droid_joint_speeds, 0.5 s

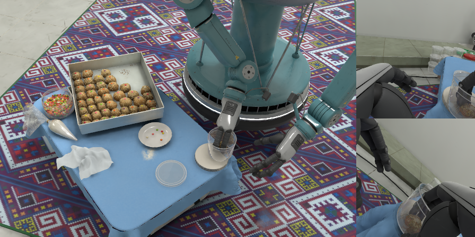R joints 33 -7 -87 37 -50 -63 128, 397 -10 25, 22 -4 -98, 96 -17 22, 32, tips 15 23 124, 21 70 125, 4 71 125. L joints 32 18 -64 41 25 30 63, 420 88 38, 4 -76 -65, -100 -4 -1, 92, tips 15 7 124, 21 -100 125, 4 -100 125. Torso joints 24. Camera 1102 39 851, -67 -18 -72, -28 96 2

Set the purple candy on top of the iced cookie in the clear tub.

[0.00, 0.06, 0.02, 0.14, 0.02, -0.04, -0.08, 0.83, 0.000, 0.000, 0.000, 0.000, 0.000, 0.000, 0.000, -0.002, 0.000, 0.00, 0.00, 0.00, 0.00, 0.00, 0.00, 0.00, 0.04, 0.000, 0.000, 0.000, 0.000, 0.000, 0.000, 0.000, 0.000, 0.000, 0.000]
